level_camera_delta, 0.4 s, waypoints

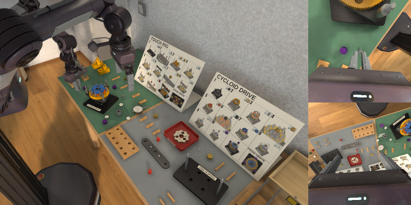R -107 469 632, 0 100 0, -45 0 89, 110. L -450 810 998, 0 100 0, -49 0 -87, 10. Base. Camera 869, 0 68 73, 100 0 0

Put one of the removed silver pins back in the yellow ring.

R499500500 L509414496500500500490 B500500500
